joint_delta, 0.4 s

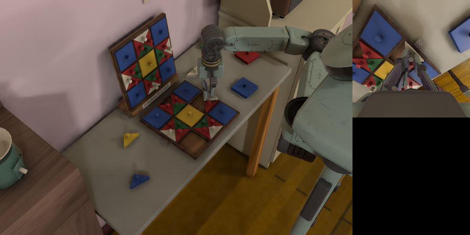R joints 75 96 -78 121 -79 97 -88, 619 -98 60, 0 0 -100, -71 -71 0, 10. Torso joints 592. Base. Camera 56 736 1133, 41 -48 -77, -77 -64 -1

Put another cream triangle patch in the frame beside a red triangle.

R500493489505489494497490 B500500500
